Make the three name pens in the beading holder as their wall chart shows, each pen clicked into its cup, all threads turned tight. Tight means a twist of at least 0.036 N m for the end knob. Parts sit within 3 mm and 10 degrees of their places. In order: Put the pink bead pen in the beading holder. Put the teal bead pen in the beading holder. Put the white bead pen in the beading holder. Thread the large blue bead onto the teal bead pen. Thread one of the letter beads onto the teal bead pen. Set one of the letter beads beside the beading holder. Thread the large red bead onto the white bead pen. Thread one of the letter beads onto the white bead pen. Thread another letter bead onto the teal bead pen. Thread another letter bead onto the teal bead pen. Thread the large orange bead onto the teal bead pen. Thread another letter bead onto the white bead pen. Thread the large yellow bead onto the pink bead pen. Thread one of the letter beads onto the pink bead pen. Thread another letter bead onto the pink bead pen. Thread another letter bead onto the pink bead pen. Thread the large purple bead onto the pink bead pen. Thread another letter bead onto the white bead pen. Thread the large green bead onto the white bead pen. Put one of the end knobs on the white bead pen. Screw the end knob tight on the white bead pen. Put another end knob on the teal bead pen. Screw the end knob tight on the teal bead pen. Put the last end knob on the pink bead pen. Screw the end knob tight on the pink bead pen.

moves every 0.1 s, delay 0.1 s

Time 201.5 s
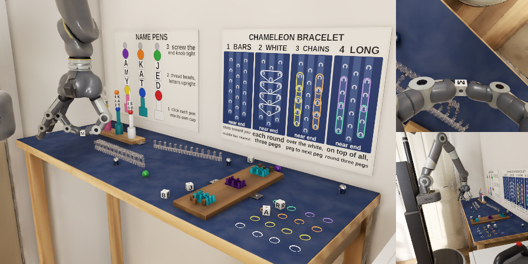C515 R421564491495600501400495506010t500481658i530603672m500514660r470611668e419413435

R501463554500477500500r500500499
R501468557500469500500
R500474560500463500500
R500479563500461500500
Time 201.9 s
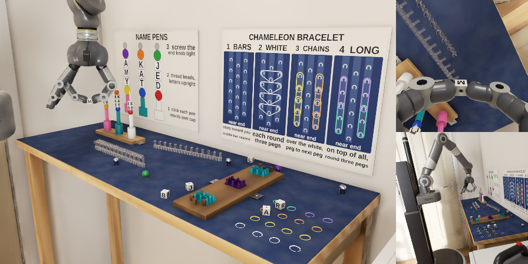C515 R421547513495600498404495474010t500481658i530601673m500514660r470603673e420415438

R501485564500467500500
R501490563500475500500
R501496557501486500500
R501502548501494500500
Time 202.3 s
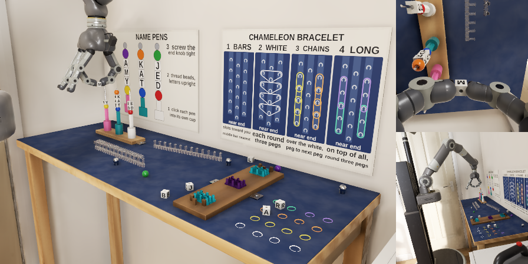C515 R421539541496600495428494431010t500481658i530601674m500514660r470605672e425428454

R501505531
R501505516501500499500
R501503507
hold
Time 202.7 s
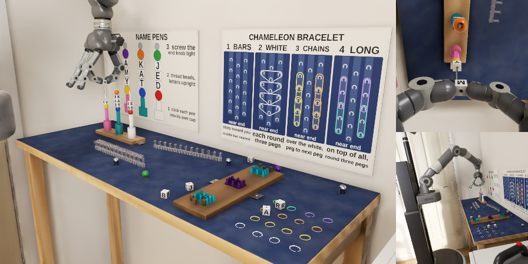C515 R421540555496600495432494427010t500481658i530601674m500514660r470605672e425438465

hold
hold
R501500499501501498500t500503499i500499500r500506496
R501500499502501496500i500497501m500495498r500505497
